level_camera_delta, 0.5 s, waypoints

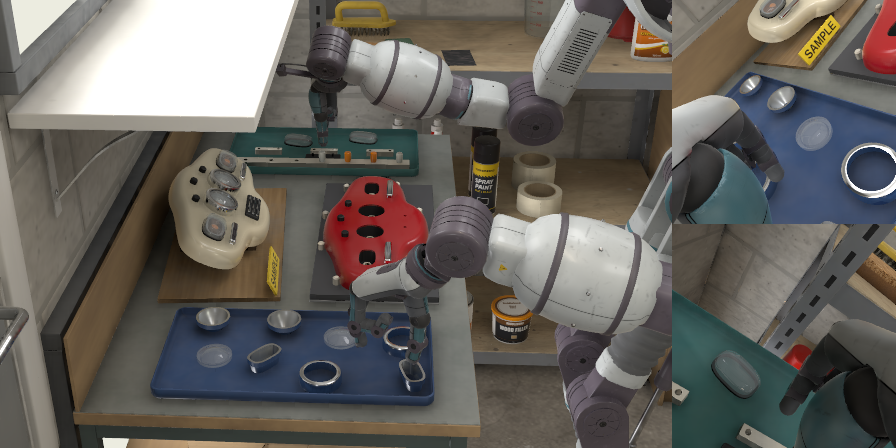R -34 865 2022, 0 100 0, 6 0 100, 22, tips 21 28 153, 23 88 155, 9 55 93. L 67 857 1205, 1 100 0, 88 -1 -48, 41, tips 22 -16 153, 21 -100 155, 8 -54 93. Base. Camera 925, 0 48 88, 100 1 0

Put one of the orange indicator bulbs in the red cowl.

R538484483500434500489t500508500i500493500m500500500 L500500500500500500501t500500500i500500500m500500500 B500500500
